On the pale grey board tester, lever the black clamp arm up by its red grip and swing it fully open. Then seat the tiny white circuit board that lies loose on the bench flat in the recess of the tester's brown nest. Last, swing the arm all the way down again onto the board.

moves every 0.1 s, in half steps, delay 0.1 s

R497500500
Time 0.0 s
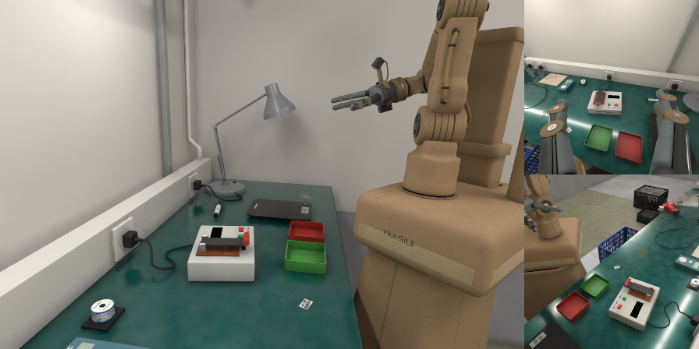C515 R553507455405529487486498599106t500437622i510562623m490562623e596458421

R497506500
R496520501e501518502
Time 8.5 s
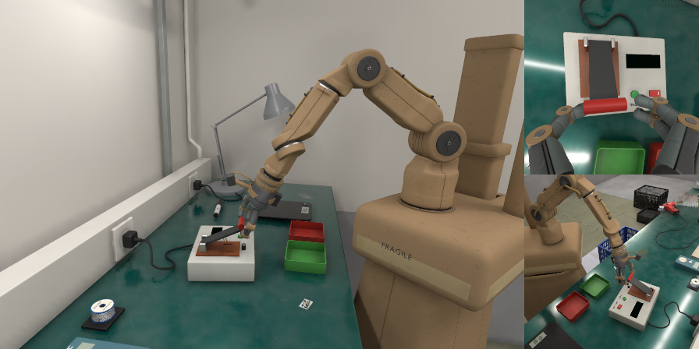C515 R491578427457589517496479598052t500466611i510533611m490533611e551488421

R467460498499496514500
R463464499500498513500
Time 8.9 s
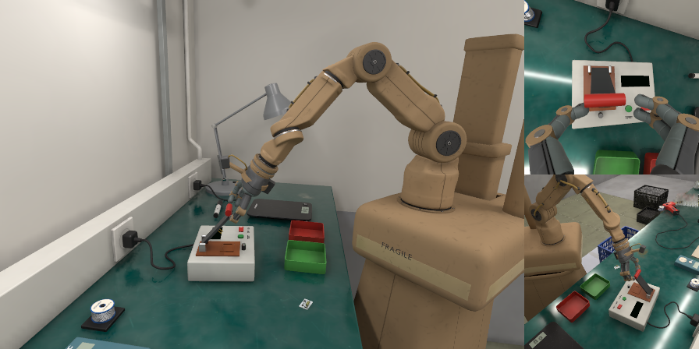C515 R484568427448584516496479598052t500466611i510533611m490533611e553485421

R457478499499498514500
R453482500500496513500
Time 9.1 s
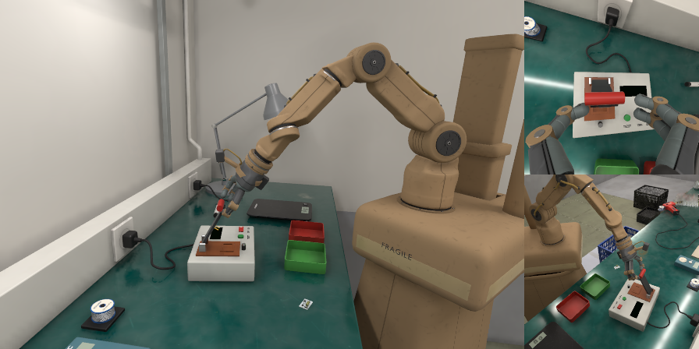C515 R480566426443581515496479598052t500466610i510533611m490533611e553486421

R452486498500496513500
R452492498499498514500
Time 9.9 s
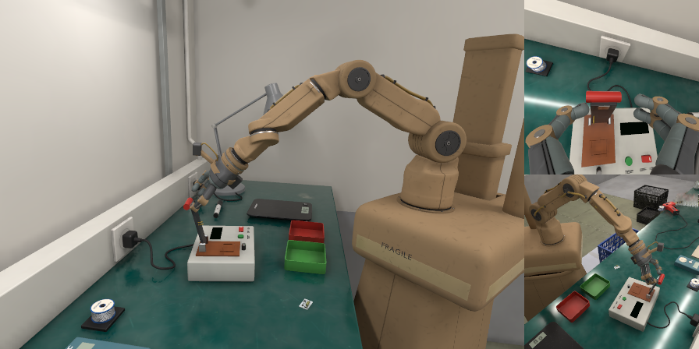C515 R463563426431571512496479598052t500466610i510533611m490533611e547494422

hold
Rt500499501
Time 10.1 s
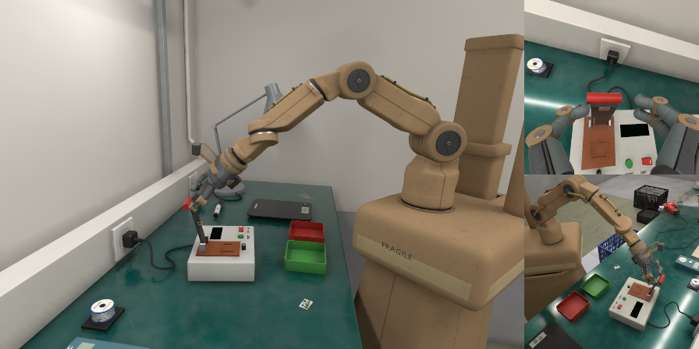C515 R463562426430571512496479598051t500467610i510533611m490533611e547494422

hold
R498502501499502498500t500502499i500497498m500497498
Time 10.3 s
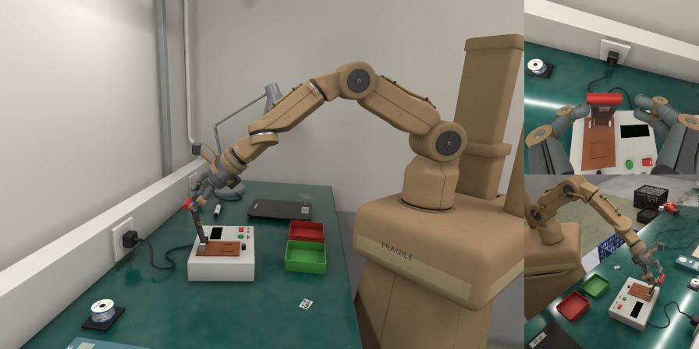C515 R463562426430570512496479598051t500467609i510533611m490533611e547494422

R508502501492504496500t500505499i500495498m500495498
R521502501485506494500
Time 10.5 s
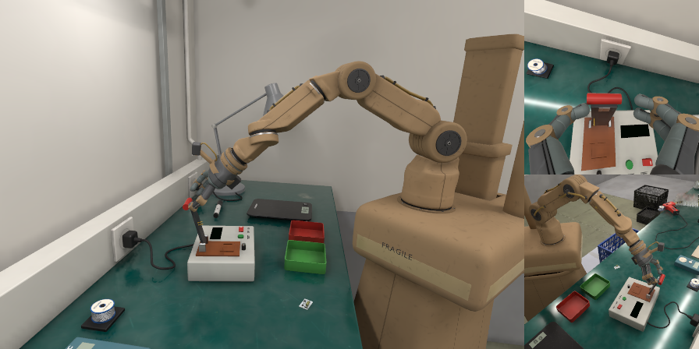C515 R463562426430571512496480598051t500467610i510532611m490532611e547494422

R537502498478510492500i500496499m500496499
R547504495472514492500t500503500i500496500m500496500
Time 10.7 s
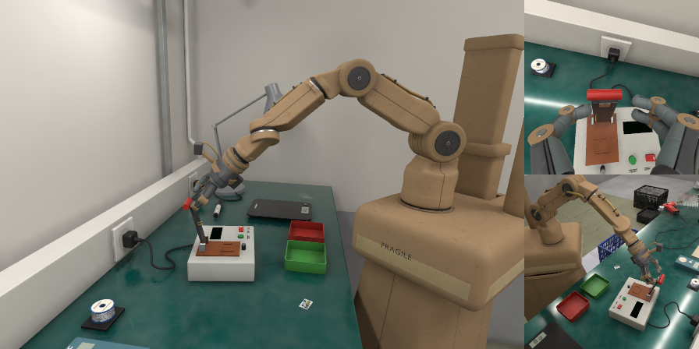C515 R465563426432573509498485599044t500471609i510529609m490529609e548492423

R552506491471516493500t500504499i500499500m500499500
R551510486474516493500t500502500i500498500m500498500
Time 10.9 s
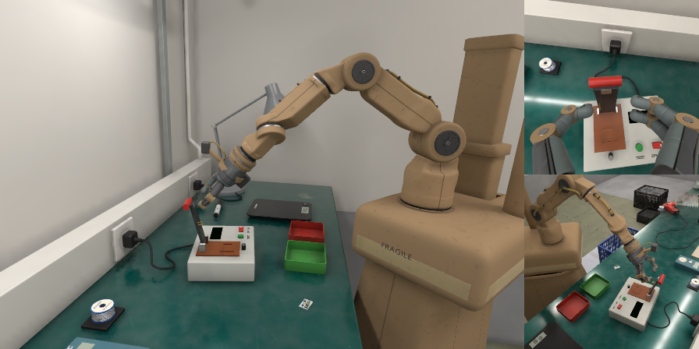C515 R470563425434575505503496600041t500472608i510527609m490527609e550489424

R550512485475516492500t500502499
R550512482476516494500t500503499i500496499m500496499
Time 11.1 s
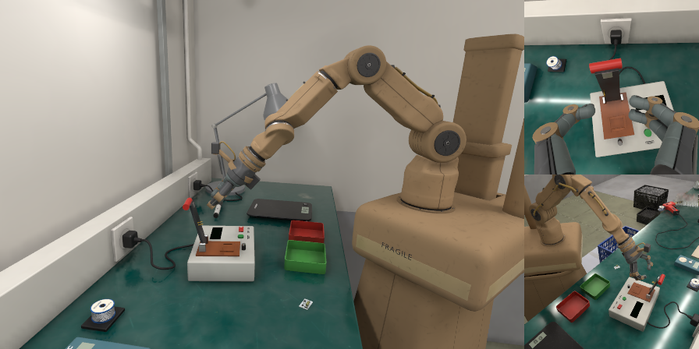C515 R476564424436577501509506599038t500474608i510526609m490526609e553486424

R547514479479516494500t500499500i500499500m500499500
R548516476485516494500
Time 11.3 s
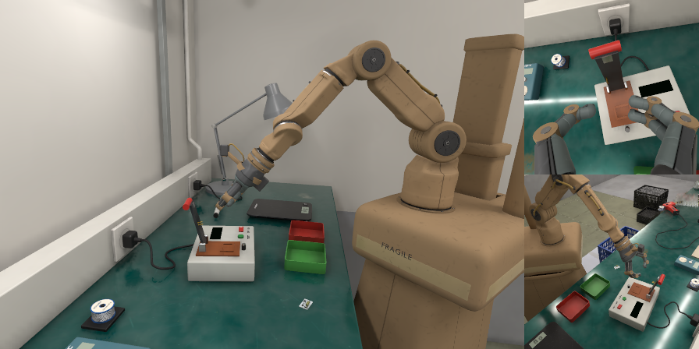C515 R481565422438578498515515598036t500475608i510525609m490525609e555483424

R546516475489516496500e514488486
R547518472492516496500
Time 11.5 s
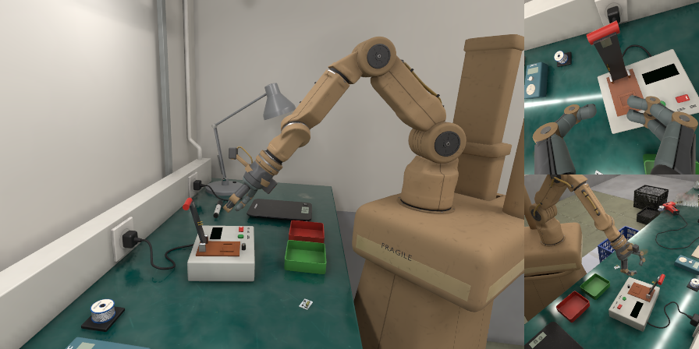C515 R486566420439579496521521595036t500475608i510524609m490524609e557483423

R546524475495518494500i500501500m500501500
R544522474496516493500
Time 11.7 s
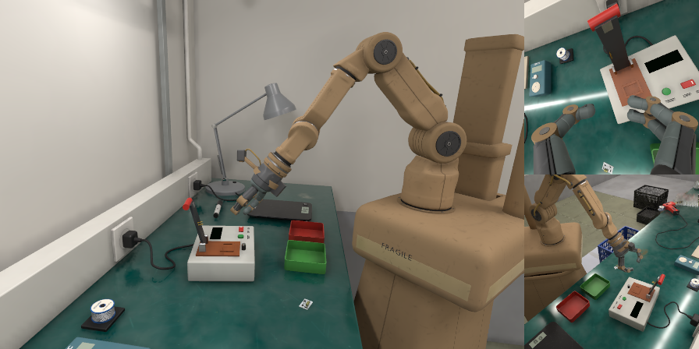C515 R491567417440580497527524593037t500474608i510524609m490524609e558480421

R541518474499514493500
R539518475502512493500
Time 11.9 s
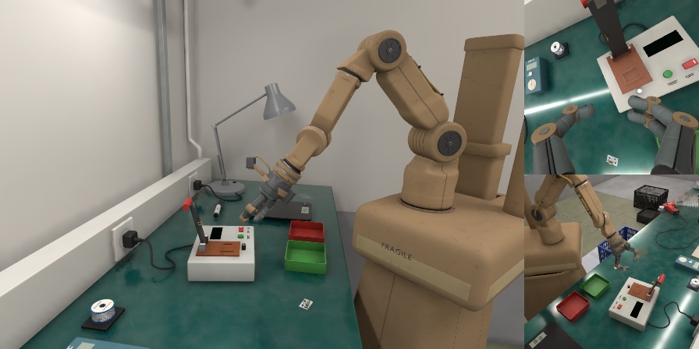C515 R496570414442581500533524591037t500474608i510525609m490525609e559480419

R538520474505510493500
R540522472506510492500
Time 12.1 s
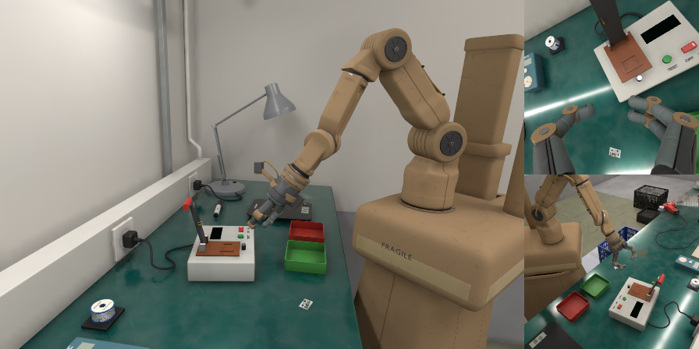C515 R501572411444582503537522590038t500473608i510525609m490525609e560480416

R537524472508508491500
R537524472511508491500
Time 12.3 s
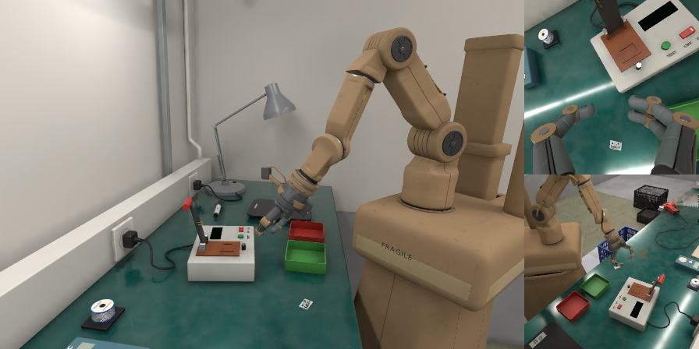C515 R506574408446584507541519589038t500473608i510525609m490525609e561480412

R535524473511508491500
R535526473510510490500
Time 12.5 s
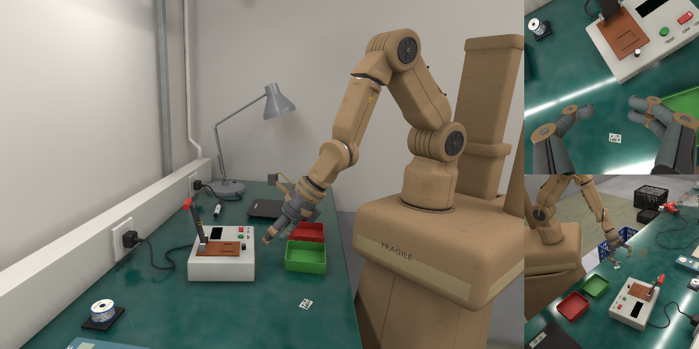C515 R510577405449585513544514589038t500473608i510525609m490525609e561481408

R534528472510512487500
R531530472510512487500
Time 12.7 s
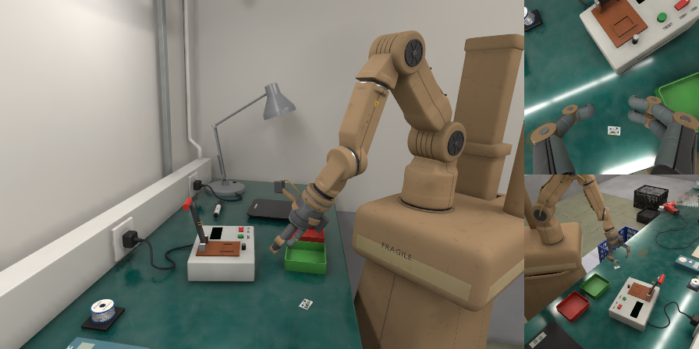C515 R514580402452586518548508587038t500473608i510525609m490525609e561483404

R528534474509514485500
R528536477506516485500
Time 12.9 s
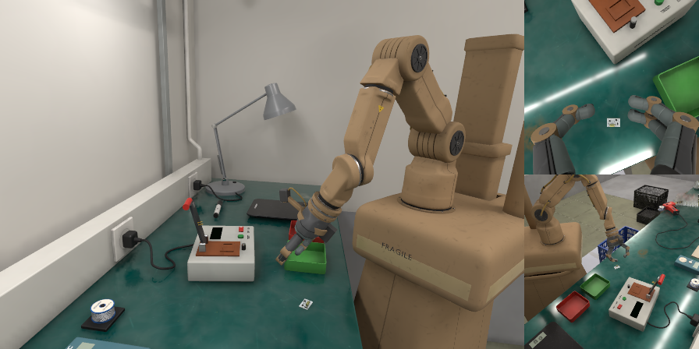C515 R518583398457587524552502586038t500473608i510525609m490525609e561486399

R526538478504516486500
R519538482504512486500
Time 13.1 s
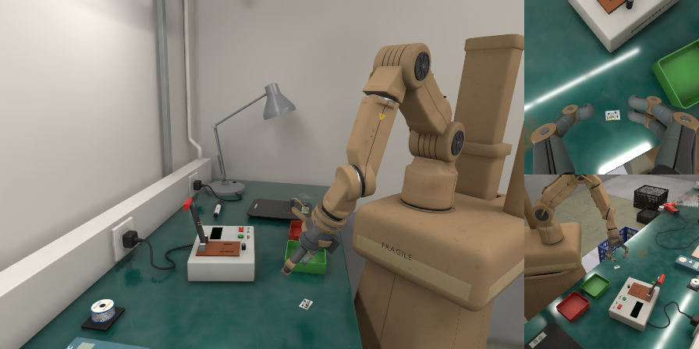C515 R521587396464589529557497582038t500473608i510525609m490525609e561489396

R513540487504504489500
R508538494503500495500
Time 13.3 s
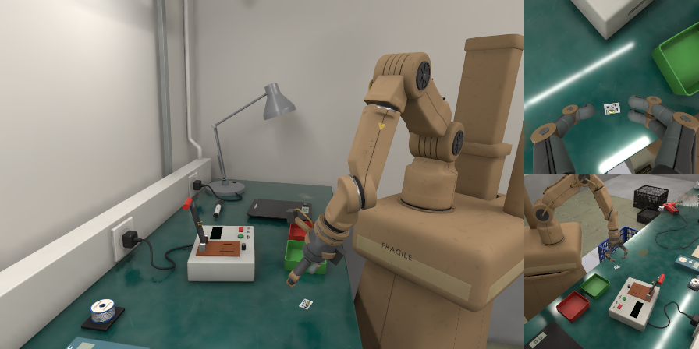C515 R524591394470590532560492579038t500473608i510525609m490525609e560493392

R504522499
R500506500499500498500
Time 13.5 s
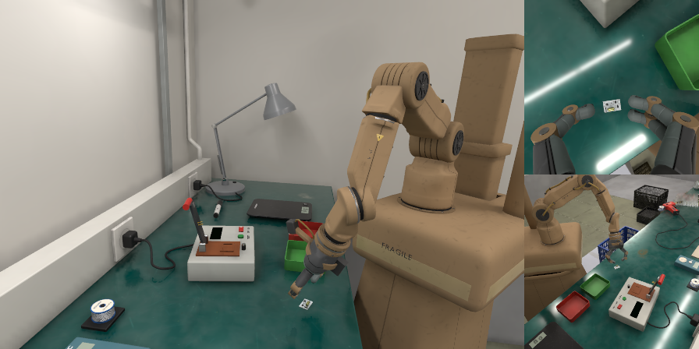C515 R525596393472590534560489579038t500473608i510525609m490525609e559497390

hold
hold
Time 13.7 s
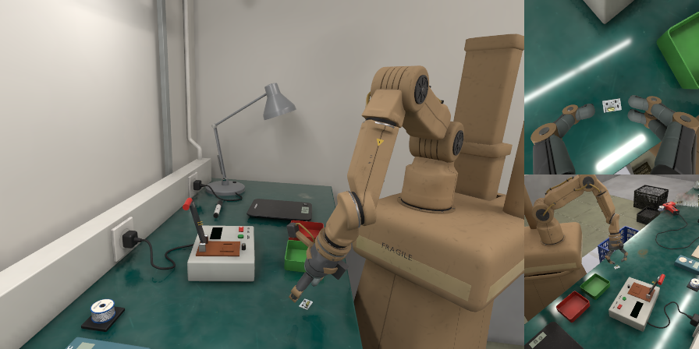C515 R525596392472590533560489579038t500473608i510525609m490525609e558498390

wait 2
R497500503
hold
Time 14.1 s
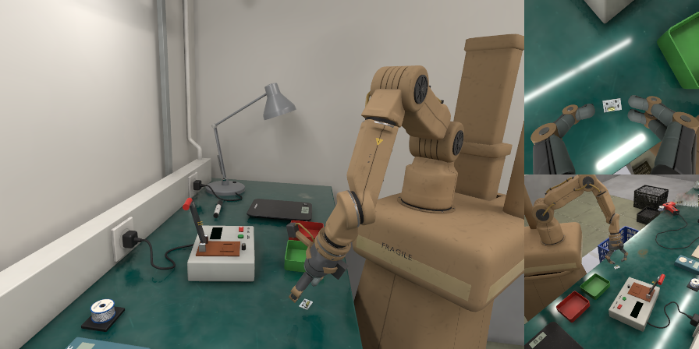C515 R525596392472590533560489579038t500473608i510525609m490525609e558498390

R497500503
hold
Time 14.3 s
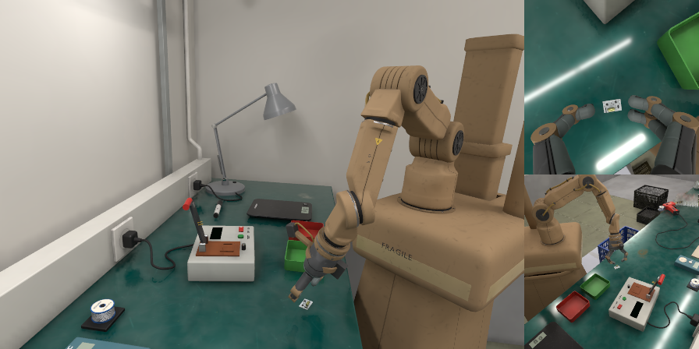C515 R525596393472590533560489579038t500473608i510525609m490525609e558498390

hold
R498510501
R500522503500498500500
